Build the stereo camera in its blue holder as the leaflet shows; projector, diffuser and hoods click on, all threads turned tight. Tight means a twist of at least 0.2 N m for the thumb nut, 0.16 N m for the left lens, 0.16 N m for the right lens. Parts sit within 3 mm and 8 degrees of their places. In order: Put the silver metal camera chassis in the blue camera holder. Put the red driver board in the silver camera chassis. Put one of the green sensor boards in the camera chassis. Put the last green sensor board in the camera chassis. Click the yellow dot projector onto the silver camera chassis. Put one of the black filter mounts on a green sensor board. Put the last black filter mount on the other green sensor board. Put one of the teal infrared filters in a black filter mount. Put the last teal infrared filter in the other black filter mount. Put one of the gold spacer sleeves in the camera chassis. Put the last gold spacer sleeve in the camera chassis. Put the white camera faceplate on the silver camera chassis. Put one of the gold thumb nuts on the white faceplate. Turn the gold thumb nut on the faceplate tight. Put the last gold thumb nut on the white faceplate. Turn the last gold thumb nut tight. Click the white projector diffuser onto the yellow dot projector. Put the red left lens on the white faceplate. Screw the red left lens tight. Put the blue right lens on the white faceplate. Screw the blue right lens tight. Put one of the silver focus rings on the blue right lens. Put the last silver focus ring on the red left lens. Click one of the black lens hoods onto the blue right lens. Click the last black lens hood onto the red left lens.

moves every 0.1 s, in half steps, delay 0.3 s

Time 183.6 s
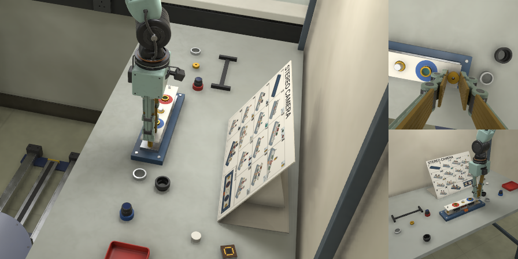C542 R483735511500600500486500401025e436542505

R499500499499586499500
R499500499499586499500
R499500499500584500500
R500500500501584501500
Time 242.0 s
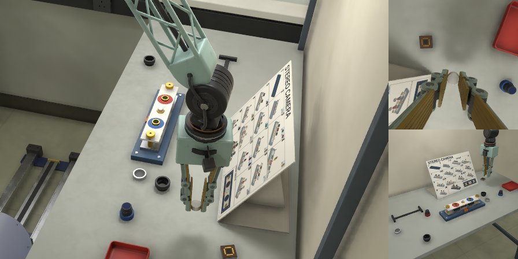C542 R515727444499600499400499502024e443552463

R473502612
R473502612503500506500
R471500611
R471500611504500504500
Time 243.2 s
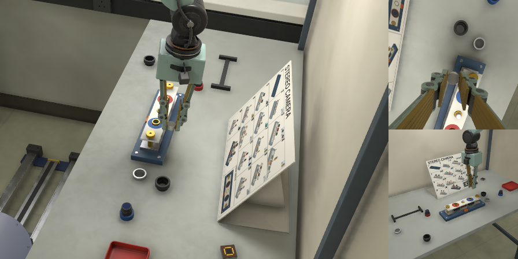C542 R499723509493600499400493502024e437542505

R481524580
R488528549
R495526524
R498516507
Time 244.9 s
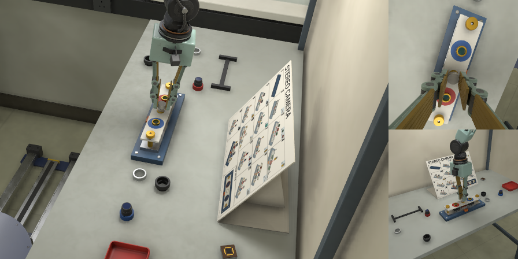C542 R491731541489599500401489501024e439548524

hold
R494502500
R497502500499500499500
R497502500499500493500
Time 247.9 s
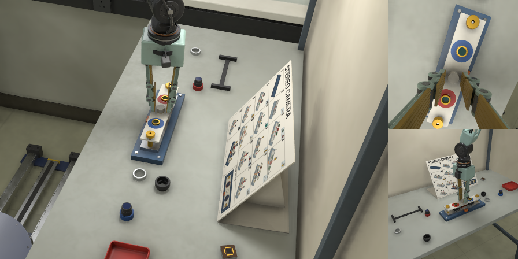C542 R490734541500600500400500501035e435545525

R553492593499464501500
R556498593500462500500
R556500593501462499500
R556502593503462497500
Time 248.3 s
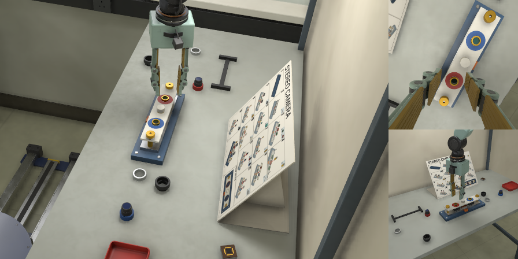C542 R496724552500600500402500482054e432543530

R554506594503462497500
R553512593503464497500
R552526588503464497500
R548540581503464497500
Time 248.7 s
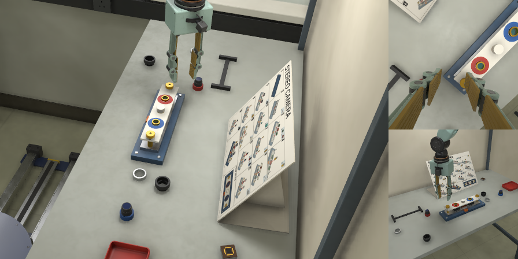C542 R507723571499600499410498457054e436551541

R536554560503468497500
R522560539503472497500
R511550517504482496500
R505534506504492496500
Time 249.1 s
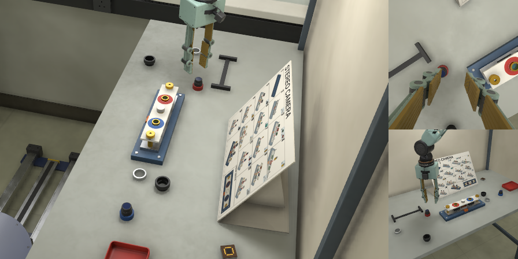C542 R518728589499600498424498435054e442563552

hold
R500506500
R499500499501500499500
hold
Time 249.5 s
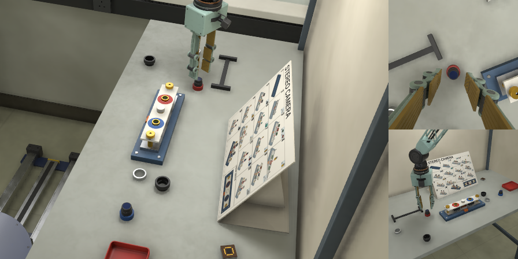C542 R521738595499600499434498425054e446572556

R500504500
R500516500
R499532499
R499550499
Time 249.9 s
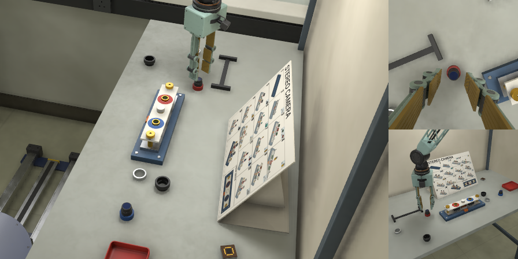C542 R521738595500600500434500424054e446571556

R497558500
R499548501
R500530500
R500512500
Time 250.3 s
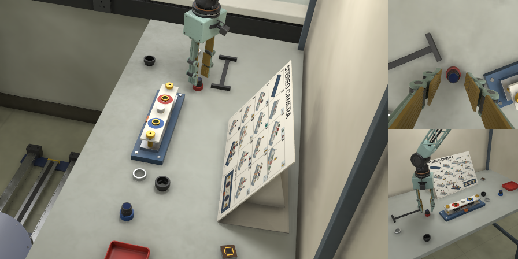C542 R520744595500600500434500424054e448575557

hold
hold
R500498500500498500460
R500500500500498500460
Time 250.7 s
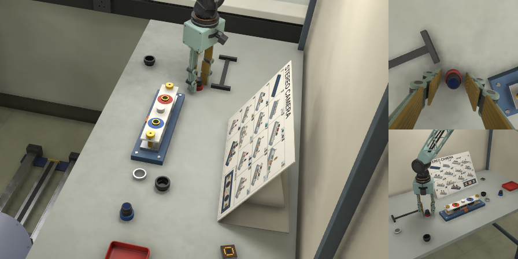C542 R520751595500600500434500424054e450579558

R500500500500500500460
R500500500500502500460
R500500500500500500490
R500500500500500500490
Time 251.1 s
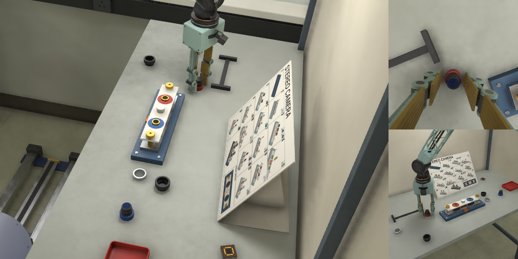C542 R520752595500600500435500424043e450579558

R500500500500500500490
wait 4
R500488500500498500500
R499474499500494500500
R497448494499486501500
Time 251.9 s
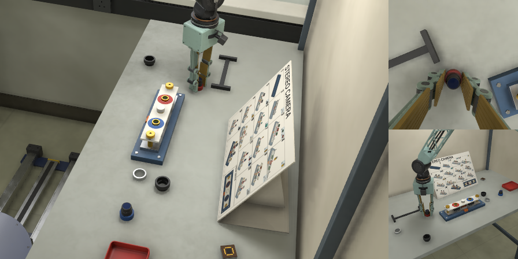C542 R520752595500600500435500424036e450579558

R493426490497476503500
R484412477496468504500
R473412462496464504500
R458430443494462505500
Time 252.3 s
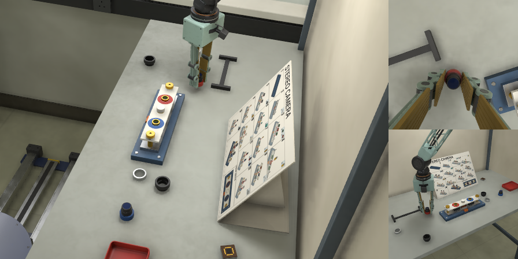C542 R520745594500600500440500420036e448576557

R448448428493462504500
R441474418491464505500
R437488414491464505500
R438500415491464505500
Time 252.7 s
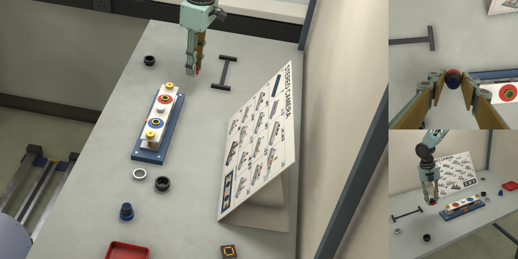C542 R513728585500600497463497407036e441562551

R438506415490464504500
R445512426491468502500
R456516440493472501500
R471518459494482503500
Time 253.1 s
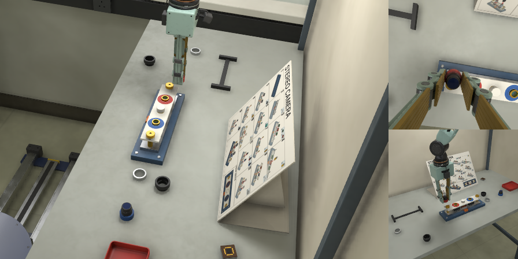C542 R501726567500600493489493401036e434551543

R484520480496490504500
R495514494
hold
hold
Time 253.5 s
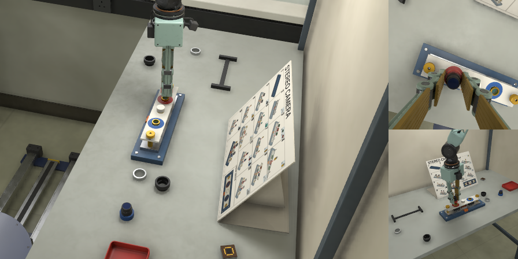C542 R493729556502600490506490401036e432546539

hold
hold
R499504501
R499508501499500499500
R499512501
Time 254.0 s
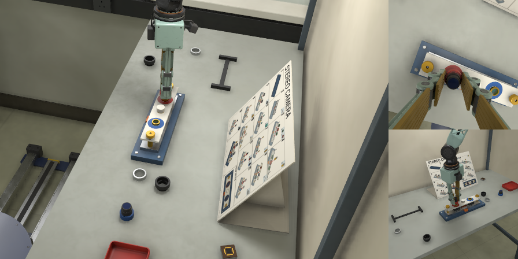C542 R493731556500599489507489401036e433548539

R499510501
R500508500
R500506500
R500504500501500499500
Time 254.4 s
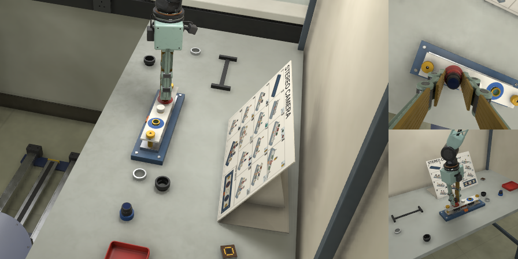C542 R492732556501599489507489401036e434549540

R500502497
hold
R500502494
R500502497504500502500
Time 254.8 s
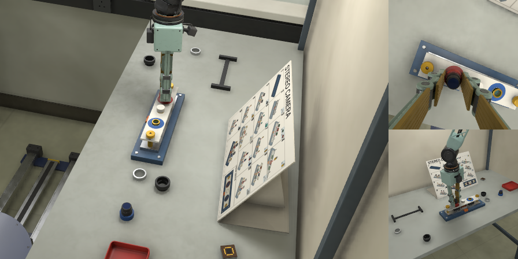C542 R492734556501599489507489401036e434549541

R500502497510500502500
R500504497513500502500
R500504497514500501500
R500506497510500502500
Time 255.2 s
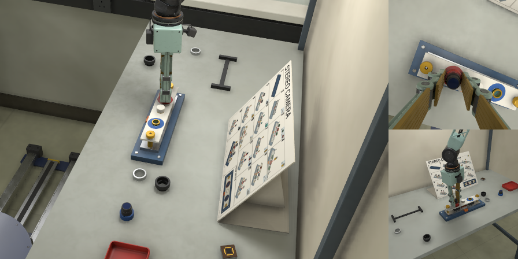C542 R492734556501599489507489401036e435549540

R500506497506500500500
R500504500
hold
R500504500
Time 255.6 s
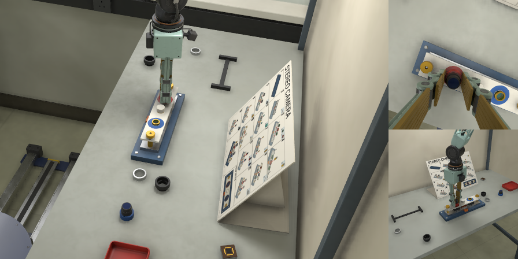C542 R492734555501600500507500400036e436548534

R500504500500520500500
R500504500500552500500
R500504500500576500500
R500504500500586500500
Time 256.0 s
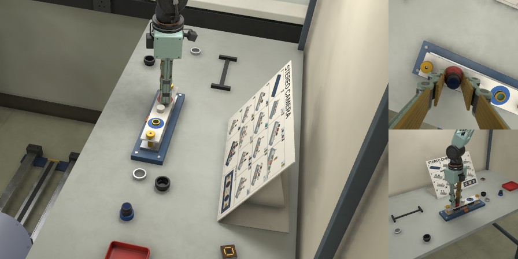C542 R492734555501600500507500400036e436548534

R500504500500588500500
R500504500500586500500
R500504500500586500500
R500504500500586500500
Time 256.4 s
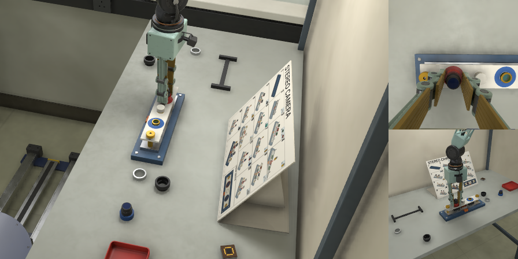C542 R492734555500600500469500405036e436548534

R500504500500586500500
R500504500500586500500
R500504500500586500500
R500504500500586500500
